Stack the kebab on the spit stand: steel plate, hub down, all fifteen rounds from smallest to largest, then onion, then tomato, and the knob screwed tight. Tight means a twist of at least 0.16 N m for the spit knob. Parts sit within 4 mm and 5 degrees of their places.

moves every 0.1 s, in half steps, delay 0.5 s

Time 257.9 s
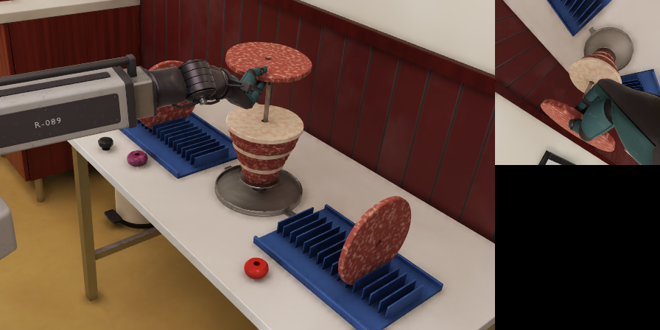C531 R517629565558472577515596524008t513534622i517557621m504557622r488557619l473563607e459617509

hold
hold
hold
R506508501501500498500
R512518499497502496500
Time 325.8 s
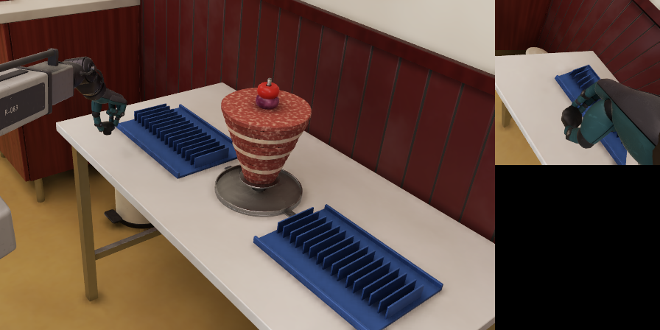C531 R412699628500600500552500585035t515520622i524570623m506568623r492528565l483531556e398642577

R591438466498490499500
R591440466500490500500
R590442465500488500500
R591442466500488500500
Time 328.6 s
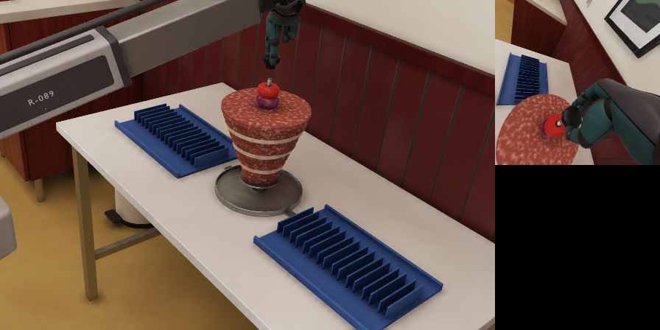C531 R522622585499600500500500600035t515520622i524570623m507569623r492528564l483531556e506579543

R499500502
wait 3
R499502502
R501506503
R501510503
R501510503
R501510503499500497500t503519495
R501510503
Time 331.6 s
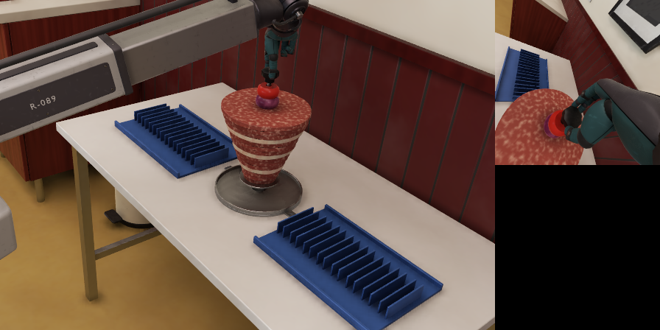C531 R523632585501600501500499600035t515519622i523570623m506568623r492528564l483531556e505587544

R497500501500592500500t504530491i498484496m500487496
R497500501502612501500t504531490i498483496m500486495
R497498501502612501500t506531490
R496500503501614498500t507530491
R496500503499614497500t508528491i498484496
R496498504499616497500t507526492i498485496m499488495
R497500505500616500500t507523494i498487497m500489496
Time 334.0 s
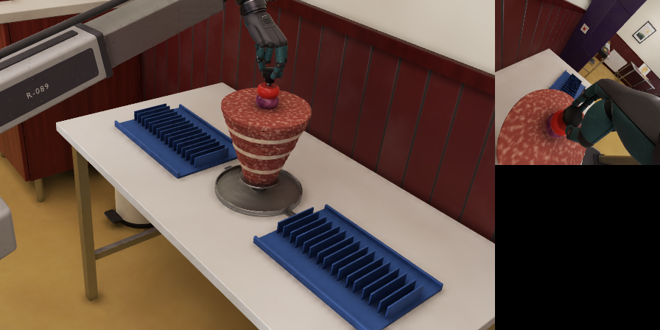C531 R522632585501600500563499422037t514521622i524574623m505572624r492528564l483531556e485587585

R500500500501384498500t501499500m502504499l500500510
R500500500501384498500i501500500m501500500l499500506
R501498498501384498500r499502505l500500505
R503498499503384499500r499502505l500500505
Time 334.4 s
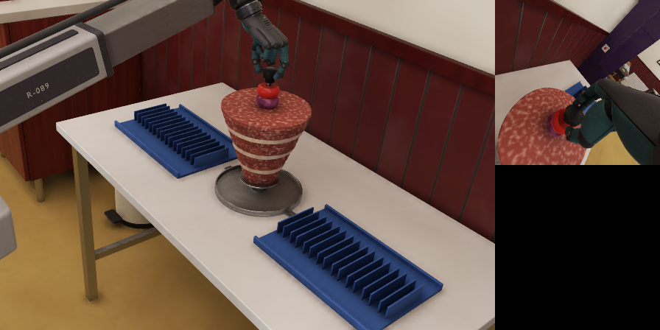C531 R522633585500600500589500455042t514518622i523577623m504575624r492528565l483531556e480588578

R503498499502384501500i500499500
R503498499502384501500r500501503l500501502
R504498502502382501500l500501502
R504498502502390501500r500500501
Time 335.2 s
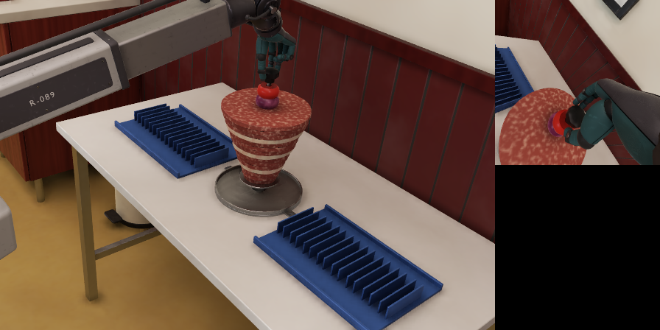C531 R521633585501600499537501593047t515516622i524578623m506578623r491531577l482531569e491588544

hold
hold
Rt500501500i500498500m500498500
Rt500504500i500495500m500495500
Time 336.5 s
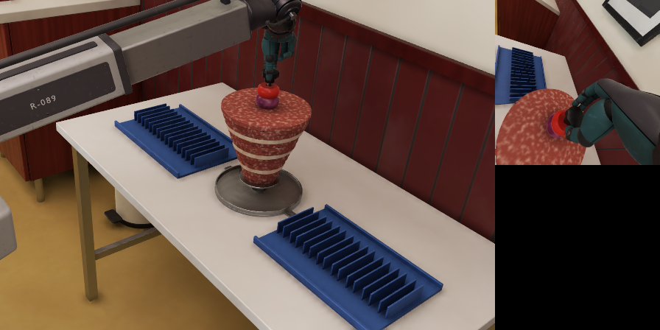C531 R522633585501600500510500599038t514520622i524573623m506574624r491531578l482532570e502588543

R501498498499618497500t502526491r500499496l501499496
R499498497498616499500r500499496l501499496
R499498497500618500500t500526491r500499496l501499496
R499498497500616500500r500499496l501500497
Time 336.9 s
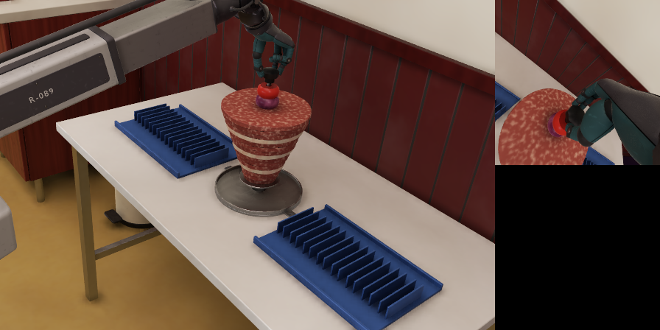C531 R521633585500600500578500562034t516524622i524572623m507575623r492531576l482532568e483588549

R497498496497608501500
R497498496497570501500t499526490r500499496l500500498
hold
Rt498526490r500500496l500501498
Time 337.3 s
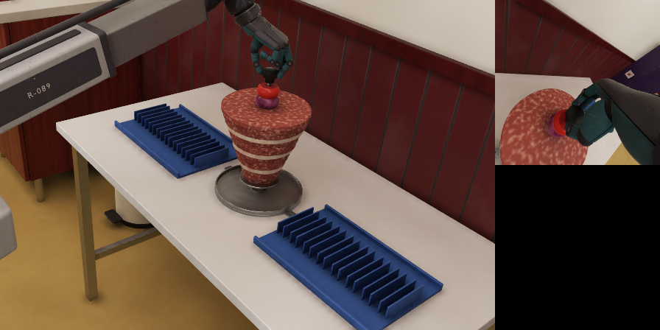C531 R522633585501600501596500473033t518525622i524572623m506574623r492530572l483530563e477588567

hold
R498498499500500500500
Rr500500497
hold
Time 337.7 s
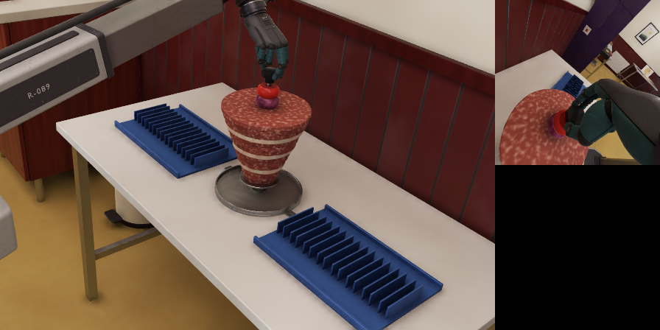C531 R522633585502600501563500422033t518524622i524572623m506574623r492528568l483530559e484588584

hold
R500500500500500500500
hold
Rt498526490l501500500
hold
R500500500
hold
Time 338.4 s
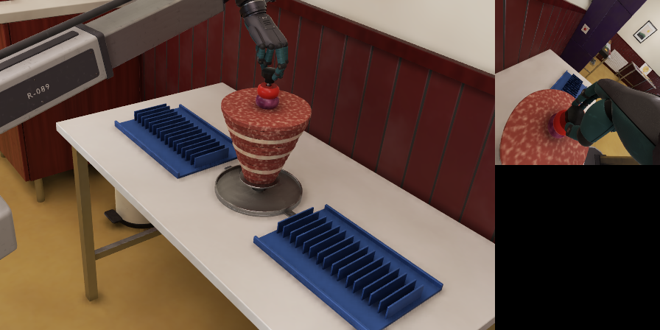C531 R522633585502600501563499422033t517524622i524572623m506574623r492529565l483531557e485588585

hold
hold
hold
R495498497499500502500t499515496i499493499m500490497
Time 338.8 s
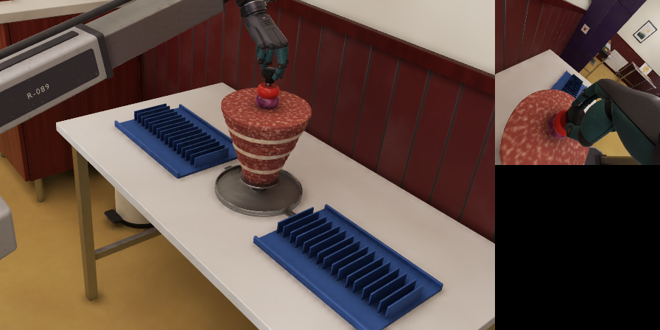C531 R523633586502600501563499422033t516524622i524571623m506574623r492528564l483531556e485588585

R493498496t500501500i500499500m500499500r500500499
R493498496t500499500i500501500m500501500r500500501
R493498496499492502500r499500500
R495500497499452502500t499499500i499500500m500501500r500500499
R498500499497410501500i499500500r500500499
R498500499498390499500t499496500i499503500m500504500
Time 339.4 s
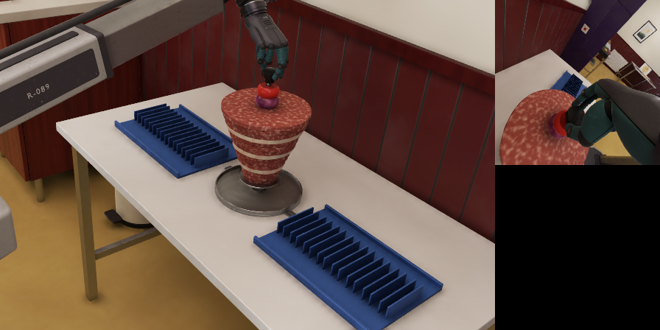C531 R523633586502600501563499422034t515524622i524572623m506574623r492528564l483531556e485588585

R500500500500384500500t499495500i500504500r500500503l500499504
R500500500500382500500r499502509l499500508
R501498498501382498500m500499499l499500506
R501498498501384498500i500499500r499501505l499502509
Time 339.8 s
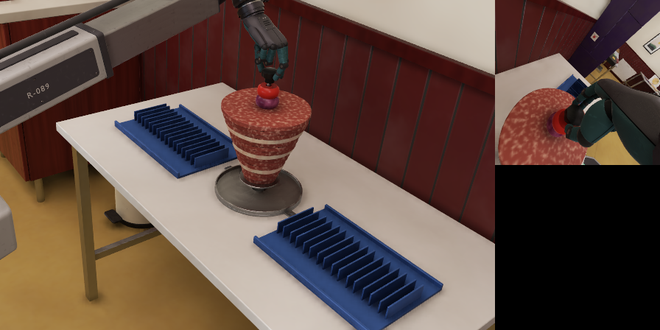C531 R522633585501600500578500438039t516522622i524575623m506576624r492528565l483531556e482588582

R500498500503384499500r500501505l500502507
R502498501503382499500r500501503l500502506
R503498499502384501500r500501503
R503498499502384501500
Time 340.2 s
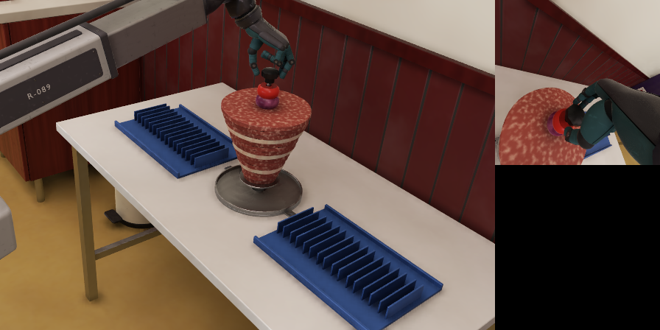C531 R521633585500600499599500516047t515517622i524579623m506580624r492529571l483530562e477588563

R502498501502390501500
R504498502502428501500l500500501
hold
Rl500500501
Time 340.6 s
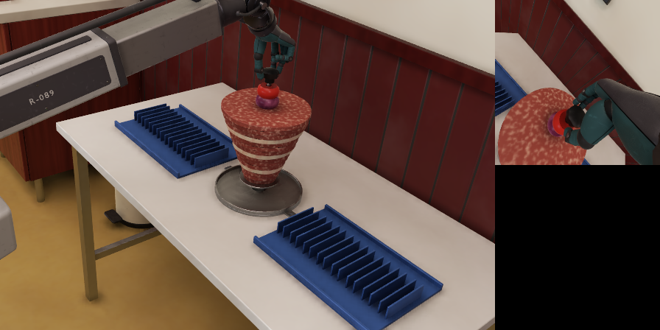C531 R521633585502600499555500583046t515517622i524578623m506578623r492531577l482532569e487588546

hold
Rt500501500i500498500m500499500
Rt500504500i500495500m500495500
Rt500508500i500495500
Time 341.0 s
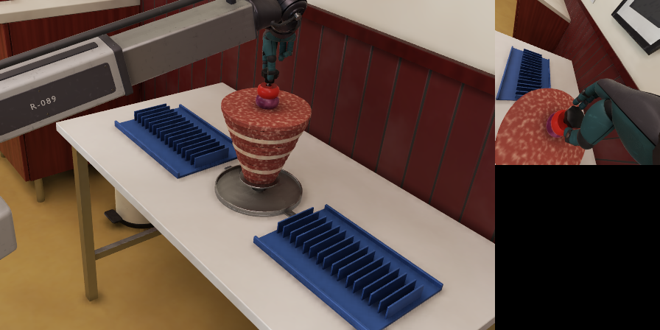C531 R522633585502600500496500600046t515517622i524578623m506578623r492531578l482532570e504588543

Rt500504500i500494500m500496500
R499500502500508500500t500499500i500495500m500495500
R499500502500546500500t500505498m500497499
R500502500500588500500t502518495i499492498m500492497r500499496l501499497
R498502499500610500500t503529491i498487497m499487496l502499496
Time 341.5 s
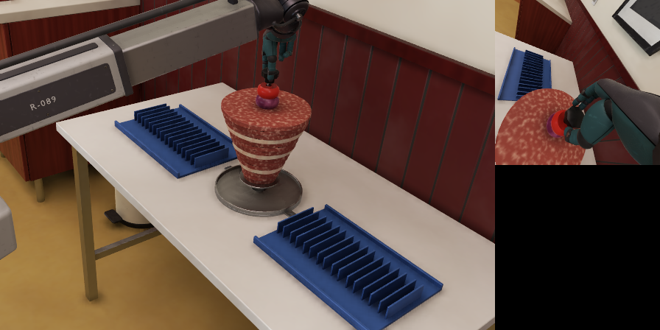C531 R522633585501600500496500600042t515518622i524575623m506575623r492531578l482532570e505588543

R500500500501616498500t504529490i498485496m499485495r500499496
R500500500501616498500i498483497m499483495r500499496l502500496
R500500500501616498500i498483496r500499496l501499496
R500500500501618498500r500499496
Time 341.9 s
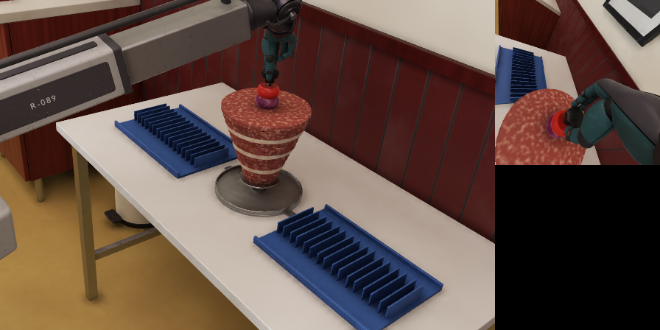C531 R522633585501600500518500598037t515520622i524571623m506573623r492531578l482532570e502588543

R498500499498618499500t503526491i497482496r500499496l501499496
R498498499498616499500r500499496l501500496
R498498499500616500500
R498498499500616500500t501526491r500499496l500500498
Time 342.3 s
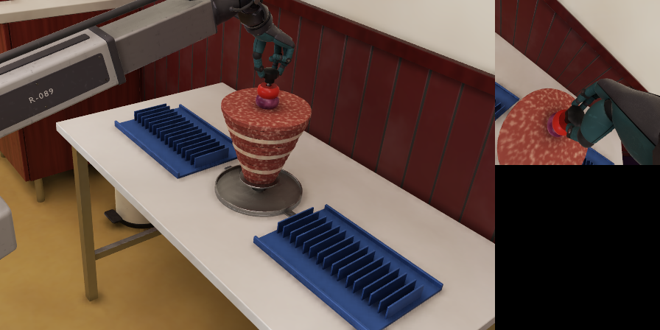C531 R522633585500600500578500562034t515524621i525571623m506574623r492530574l483531566e483588549

R496498498497608501500
R496498498497572501500r500500496l500501498
hold
hold
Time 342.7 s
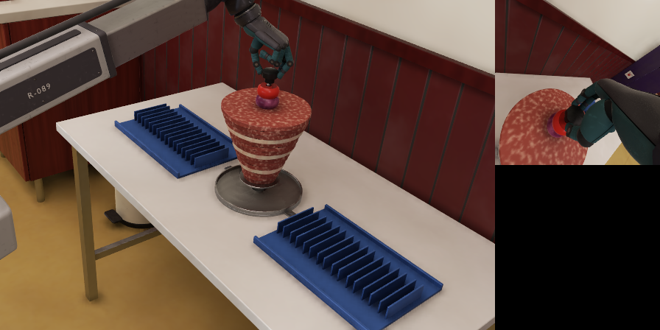C531 R522633585501600501596499473034t517524621i525572623m506573623r492529569l484530560e477588567

hold
R498498499500500500500t499527490r500501498
hold
hold
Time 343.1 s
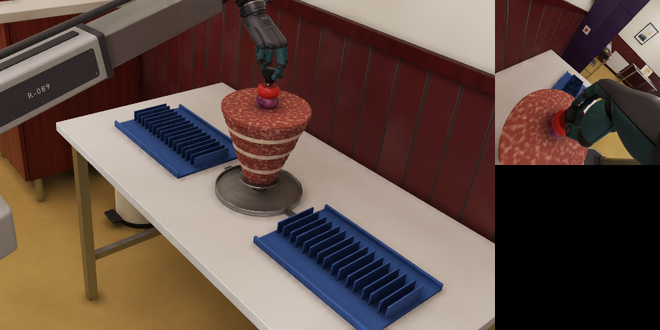C531 R522633585502600501563499422034t517524621i525572623m506573623r492528566l483531557e484588584

hold
R500500500500500500500
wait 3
R500500500
hold
hold
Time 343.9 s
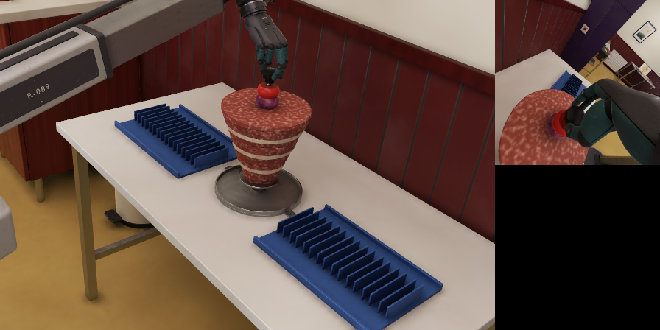C531 R522633585502600501562499422034t516523621i525571623m505573623r492529564l483531556e485588585

Rt500527491i497483496m501484494
Rt499522493i498486497m500487496
R496500498t500508498i499495499m500495499
R494498499499500502500t501500500i500501500m499500500r500500501
R494498499m500501500r500500501
R496500498499494502500t499499500r500500499
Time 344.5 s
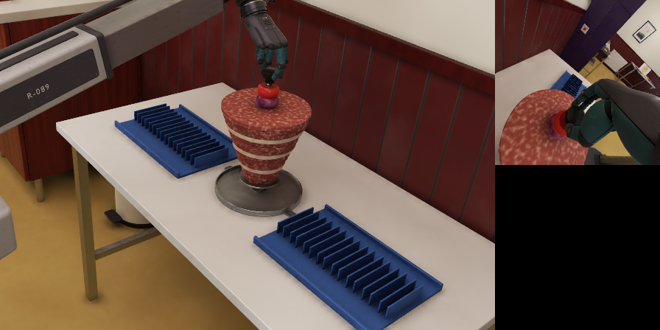C531 R522633585502600501562499422034t516523621i524571623m505573623r492529564l483531556e485588585

R496500498500456500500i499500500m500501500r500500499
R498500499500414500500t499497500i500501500m500502500
R498500499500390500500t499494500i500505500m500506500r500500503l500500502
R500500500498384499500t499495500i499504500m500504500l500499506
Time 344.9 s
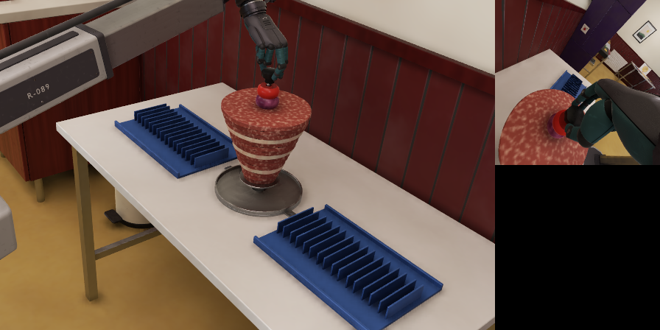C531 R522633585502600501563499422035t516523622i525572623m506573623r492529564l483531556e485588585

R500500500501382498500t499498500m500502500r499501509l499500506
R500500500501384498500i499500500m501499500l499501509
R500498500501384498500
R502498501503384499500r499502505l500501507
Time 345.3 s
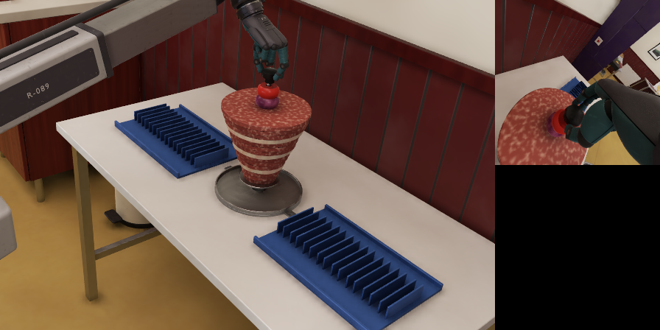C531 R522633585501600500577499436039t516521622i524575623m506575623r493529565l483531556e480588578

R503498499502384501500r500501503l500501502
R503498499502384501500r500501503l500501502
R504498502502384501500l500501502
R504498502502390501500
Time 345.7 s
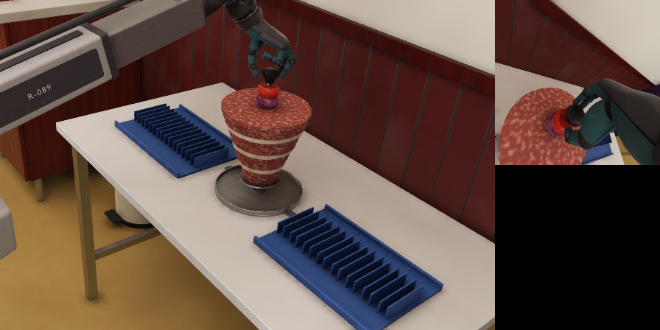C531 R521633585500600499597500524047t515517622i523579623m506579623r492529572l482531563e477589558

R502498501502426501500l500500502
R502500501504468502500
hold
hold
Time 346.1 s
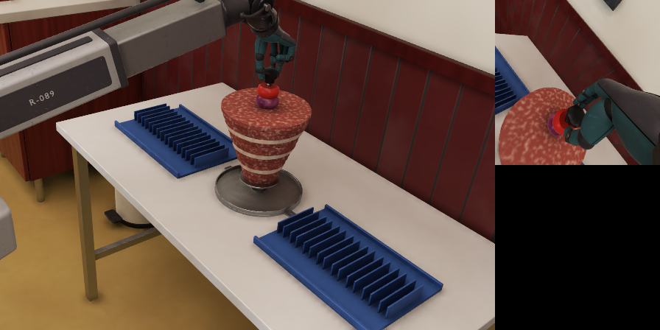C531 R521633585501600499548501588046t515517622i523578623m507579623r491531577l482532568e491588544

Rm500498500
R500500500500502500500t500504500i500497500m500495500
Rt500507500i500493500m500494500
R501500503500510500500t500509500i500494500m500494500
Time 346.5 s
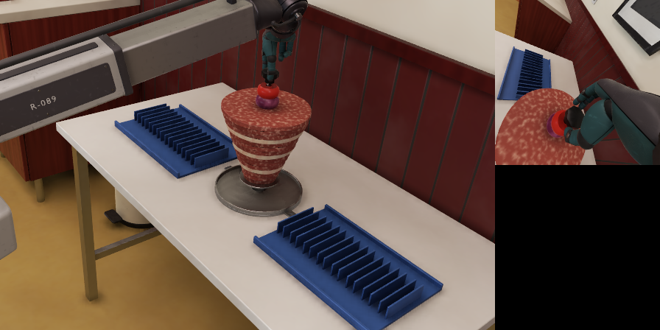C531 R521633585502600500496500600046t515517622i523578623m507579623r491531579l482533570e505588543

R501500503500548500500t500503500i500493500m500499500
R500502500500588500500t501508498i500494499m499494498r500500498l501500499
R497502501500610500500t503520494i499489498m499489496r500499496l501499496
R499500502500616500500t504529490i498484496m499483494
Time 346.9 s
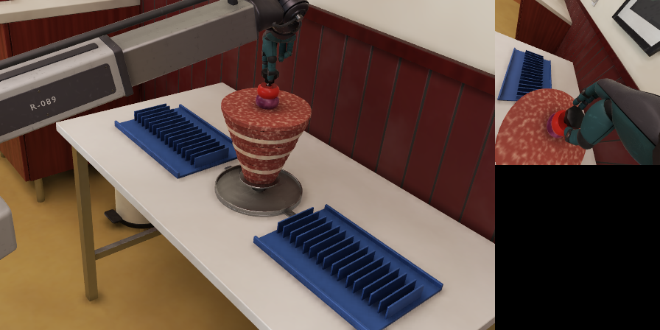C531 R521633585501600501496499600043t515519622i523577623m507575623r491531579l482532570e505588543

R500500500501616498500t504527490r500499496l502499496
R498500499501616498500t505528490i498482496m500482494r500499496l502500496
R498498499501616498500r500499496l501500496
R498498499498616499500i497481496r500499496l501499496
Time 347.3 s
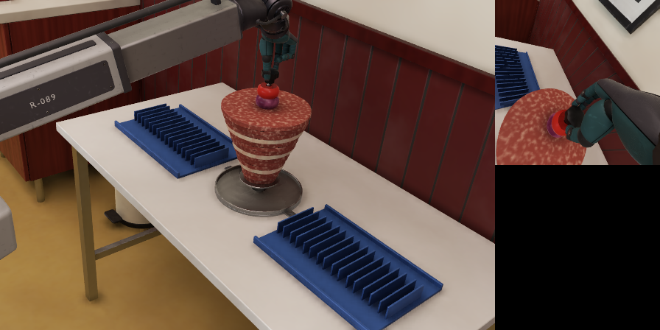C531 R522633585501600500538499593036t514522622i524572623m506574623r491531578l482532570e497588543

R498498499498616499500t503527490i497481496r500499496l500499496
R497498501498618499500r500499496l500500496
R497498501500618500500r500499496l500500497
R497498501499610502500r500499496l500500498
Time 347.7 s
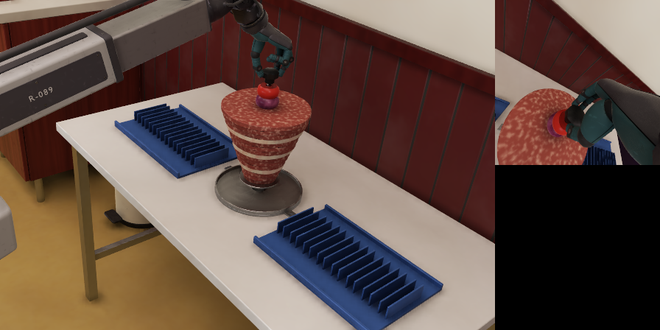C531 R522633585500600501594499534034t515524621i524572623m507573623r492530573l484531564e480589552

R497498501497570501500r500500496
hold
hold
Rt501528490r500500497
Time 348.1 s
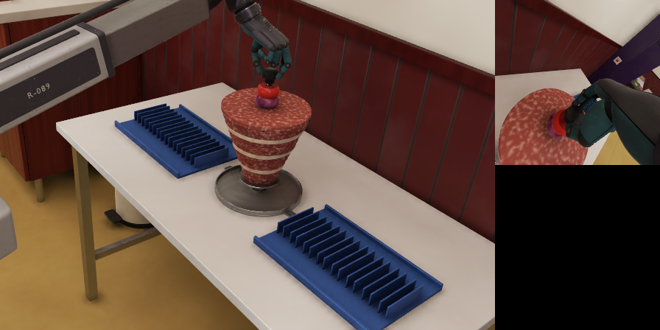C531 R522633585501600501593499463034t516524621i524572623m507573623r492529569l483531560e478588572

R500498500500500500500
hold
hold
hold
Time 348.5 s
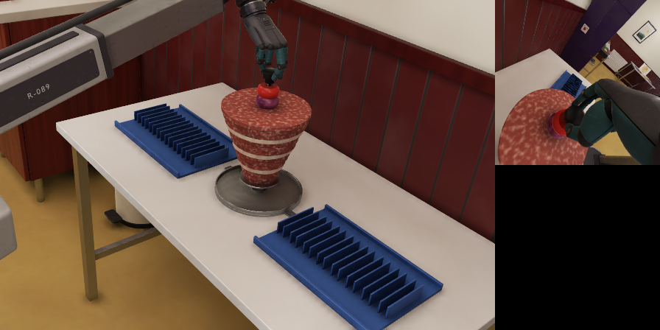C531 R522633585502600500563499422034t516523622i524572623m507573623r492528566l483531557e485588585

R500500500
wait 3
Rt502527490i497482496m499484495
R498498499t500513497i499492499m500492498r500500499
R496498500t500499500i501500500m501500500r500500501
Ri500501500m500501500r499500500
R496500500499492502500r500500499
R498500499499452502500t499499500i499500500m499500500r500500499
R498500499500410500500i499500500m500501500
R498500499500388500500t499494500i500504500m500505500r500500501l500500501
R500500500500386500500t500495500i500504499m500506499r500500504l500501505
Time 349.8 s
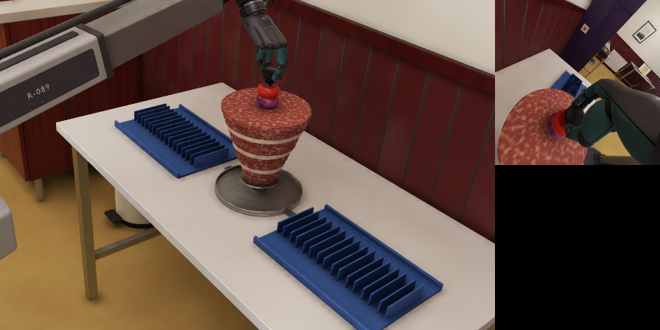C531 R522633585502600500563499422037t516522622i525573623m507574623r492528565l483531557e485588585

R502500501501384498500t500497500i499503499m500504499r499502509l500499507
R502500501501384498500i499501500m500500499l500501509
R500498500501382498500i500499500m500498500r499501505l500500504
R500498500503384499500r500501503l500501503
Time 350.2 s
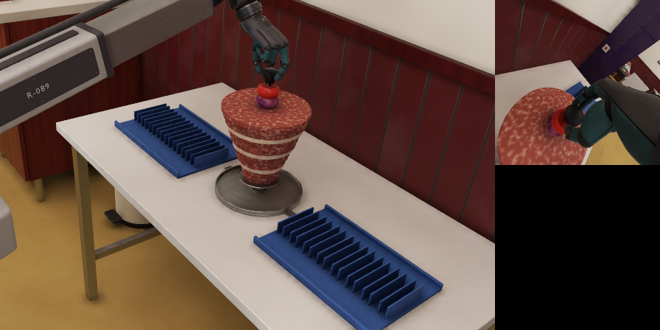C531 R522633585500600500589500455040t516521622i524576623m507576623r492528565l483531557e480588578

R503498499503384499500r500501503l500501502
R504498500503384499500
R504498500502382501500r500501502l500501504
R502500501502392501500l500501504
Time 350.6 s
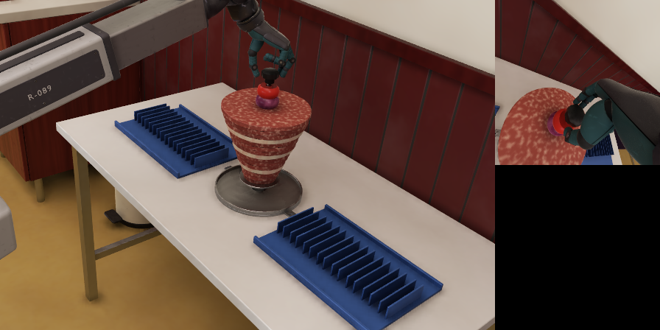C531 R521633585500600499597500526048t515517622i523579623m507580622r492529573l483530564e478589558

R502500501502430501500
R502500501501472503500
hold
hold
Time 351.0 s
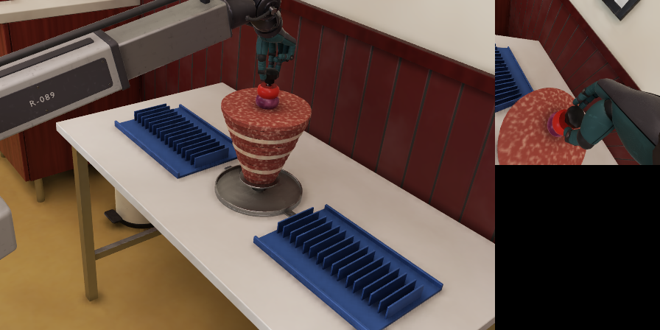C531 R521633585502600499537500593046t515517622i524578623m507579623r491531577l482532567e491588544

Ri500498500m500499500
R500500500500502500500t500504500i500495500m500495500
Rt500508500m500492500
R499500502500508500500t499509500i500496500m500496500
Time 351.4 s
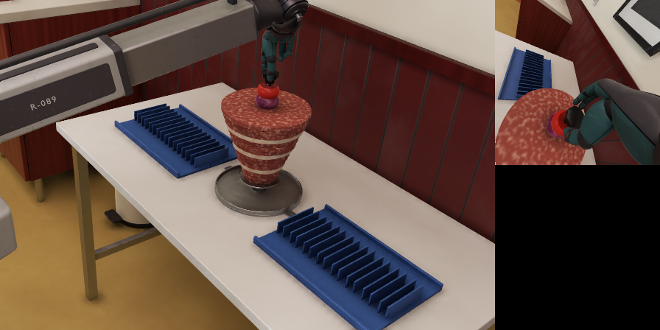C531 R522633585501600500495500600046t515517622i524578623m507579623r492531578l482532570e505588543

R501500503500546500500t499499500i500496500m500501500
R502502501500588500500
R499502502500610500500t501505499i499499500m500497500
R500500500501618498500t502518496i498493499m499490498r500499496l501500498
R500498500501618498500t503528491i498488498m499485496l501499496
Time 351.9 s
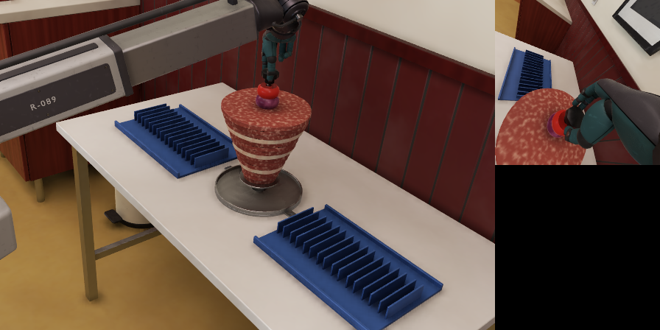C531 R522633585501600500496500600042t516519622i524575623m507576623r492531578l482532570e505588543

R500498500501616498500t503529490i498485497m499483495r500499496l502499496
R500498500499616497500i498483497m500481494r500499496l502499496
R501498498499616497500t502527490i498483496r500499496l502500496
R501498498499616497500r500499496l501499496
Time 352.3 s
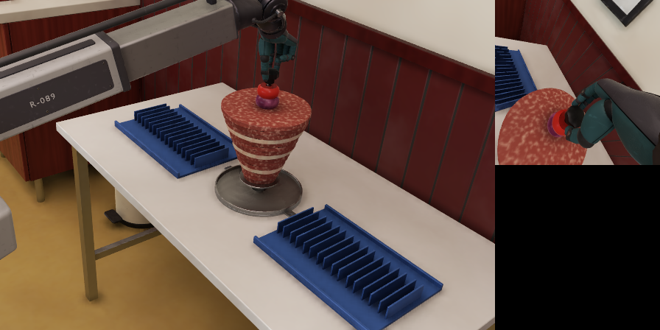C531 R522633585500600500547500589039t514520622i524572623m507575623r492531578l482532570e492589544

R499498497498618499500t501527490r500499496l501499496
R499498497500618500500r500499496l500499496
R499496497500608500500
R496496498497568501500t500528489r500499496
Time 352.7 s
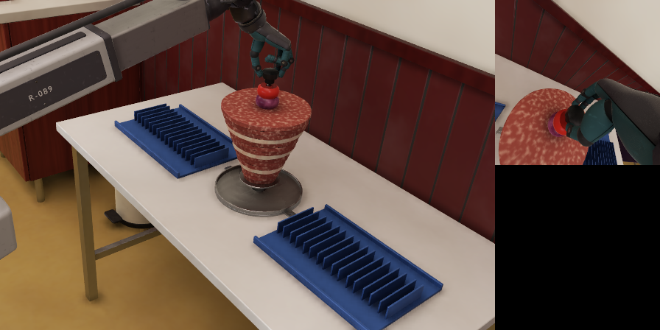C531 R521633585500600501597500525034t516525622i524573623m506575623r492530574l483531566e478589557

R496496498497528501500i497484497r500499496l500501499
hold
hold
R498498499500500500500t499528489m499482494r500500497l500501499
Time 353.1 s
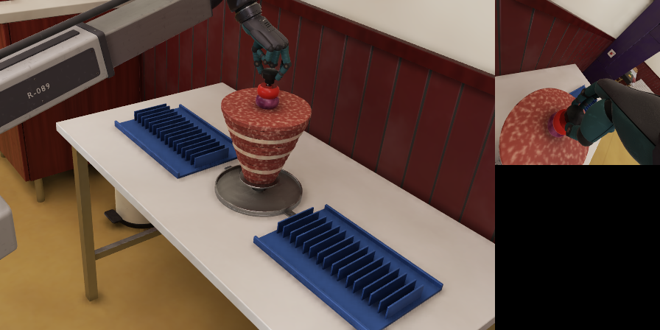C531 R522633585501600502583500444034t517524622i525572623m507574623r492529570l484530560e480588578

hold
hold
hold
R496498498499498502500t500524491i497486497m499485495r500501499
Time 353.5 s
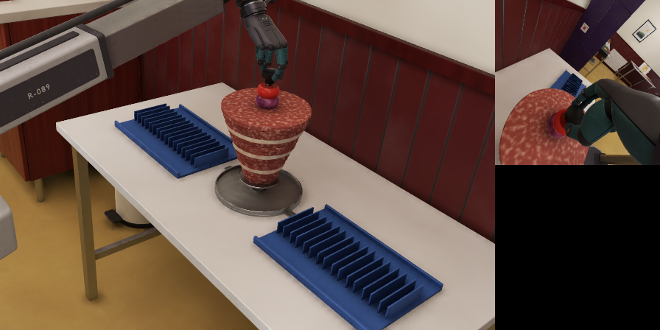C531 R522633585502600501562500421034t517524622i525572623m507574623r492528566l483531558e485588585

R495498497499496502500t500510497i499494499m500493498r500500499
Rt500499500i500501500m500501500r500500501
R495498497500490500500r500499500
R496498498500452500500t499499500m500501500
R496498498499410502500i499500500
R498498499498388499500t499498500i500501500m500502500
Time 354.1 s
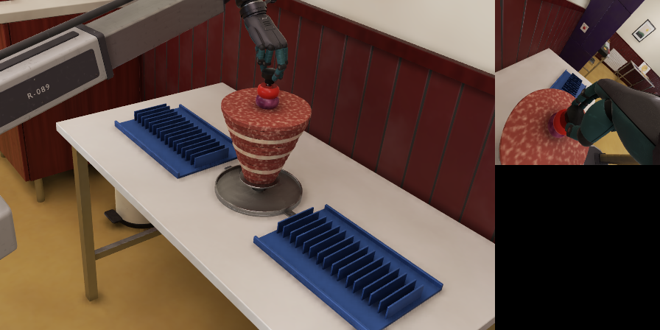C531 R522633585502600501562499421034t516524622i525572623m507574623r492528564l483531556e485588585

R500500500498384499500t499494500i500504500m500505500r500501502l500500502
R500500500500384500500i499504500r499502508l500499506
R500500500501384498500t499496500m500502500r499501507l500500510
R500498500503382499500t499499500i499500500m499499500l500500506
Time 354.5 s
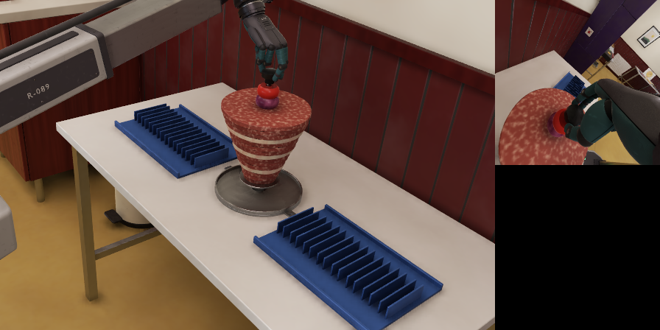C531 R522633585501600501567499426038t517522622i525575623m507576623r492528565l483531556e482588582

R500498500503382499500m499497500r500501503l500500505
R503498499503382499500r500501503l500500504
R504498500503382499500i500499500r500501503l500500504
R504498502503382499500r500501503
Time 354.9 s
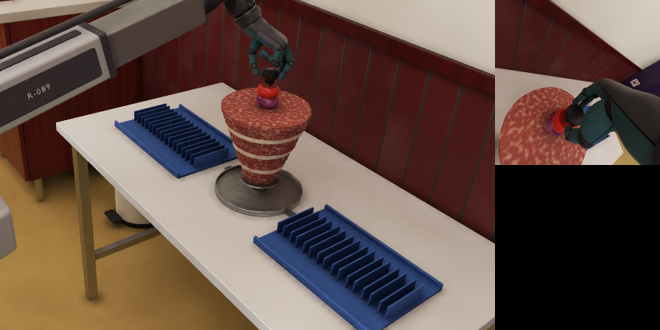C531 R521633585500600499600500505046t516518622i525578623m507580623r492528567l483531558e477589563

R502498501503390499500l500501502
R502498501502430501500r500501501l500501502
R502498501502472501500
Rl500501502
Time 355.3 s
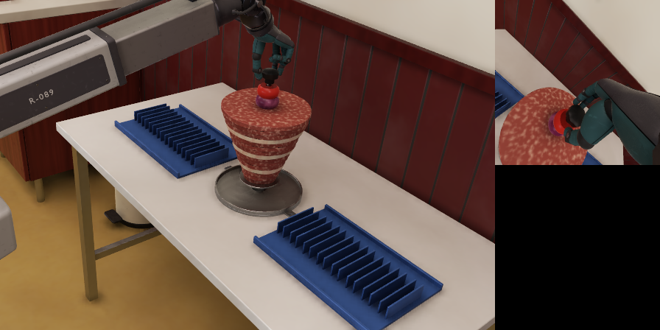C531 R521634585501600499564501577047t515517622i524579623m506578623r492530574l483531566e487589546

hold
R502500501t500501500i500498500m500497500
Rt500504500i500495500m500494500
R502500501500502500500t500508500i500494500m500494500
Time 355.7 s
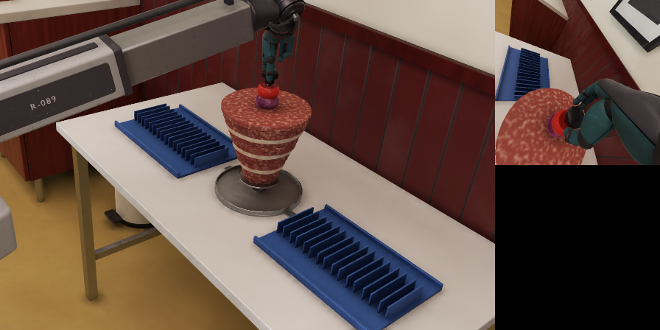C531 R521633585502600500498500600046t515517622i524578623m506578623r492531578l482531569e504588543

Rt500504500i500493500m500494500
R500500500500508500500t500499500i500498500m500498499
R499500502500546500500t501510497i499494499m500492497r500500498l500500499
R500502500500590500500t502522493i499489497m500487495r500499496l501499497
